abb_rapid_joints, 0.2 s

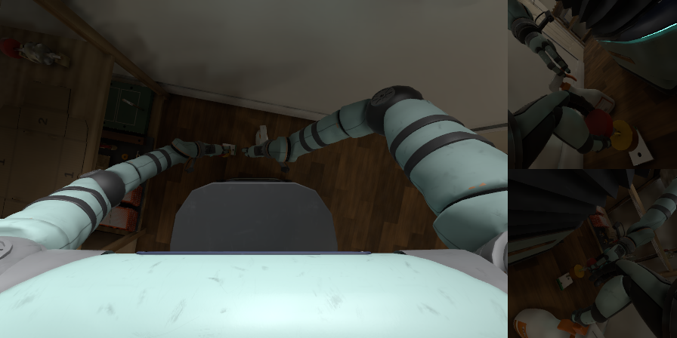R joints 75 21 -123 77 -21 -24 80, 350 -7 264, 20 -1 -98, -10 99 -3, 55, tips 13 5 105, 18 73 105, 3 73 105. L joints 37 29 -62 49 -51 28 39, 353 147 190, 8 -10 -99, -12 99 -11, 44, tips 13 -11 104, 18 -68 105, 4 -68 105. Torso joints 23. Base. Head 0 62. Camera 285 1 1035, -1 0 -100, 0 -100 0
T_ROB_R: MoveAbsJ [75.3,21.5,-122.7,77.1,-21.5,-23.8,79.7], vmax, fine, tool0;
T_ROB_R: g_MoveTo 55.5;
T_ROB_R: Set_thumb [13.2,4.6,104.7];
T_ROB_R: Set_index [17.8,72.5,105.5];
T_ROB_R: Set_middle [3.0,72.8,105.4];
T_ROB_L: MoveAbsJ [36.8,28.7,-61.9,48.6,-51.4,27.6,38.6], vmax, fine, tool0;
T_ROB_L: g_MoveTo 43.8;
T_ROB_L: Set_thumb [13.3,-11.2,104.4];
T_ROB_L: Set_index [17.6,-67.7,105.4];
T_ROB_L: Set_middle [3.8,-67.6,105.4];
Set_torso [22.9];
Set_base [0.0,0.0,0.0];
Set_head [0.0,62.0];

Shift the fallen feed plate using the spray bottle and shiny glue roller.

T_ROB_R: MoveAbsJ [79.4,23.0,-124.8,83.6,-17.1,-27.3,79.8], vmax, fine, tool0;
T_ROB_R: g_MoveTo 55.2;
T_ROB_R: Set_thumb [12.2,5.6,103.7];
T_ROB_R: Set_index [17.7,72.7,105.5];
T_ROB_R: Set_middle [3.0,73.0,105.4];
T_ROB_L: MoveAbsJ [36.8,29.1,-62.1,49.3,-51.4,27.3,39.1], vmax, fine, tool0;
T_ROB_L: g_MoveTo 28.6;
T_ROB_L: Set_thumb [15.9,-49.2,91.5];
T_ROB_L: Set_index [16.6,-44.4,100.3];
T_ROB_L: Set_middle [4.5,-53.6,102.1];
Set_base [0.1,0.0,0.0];
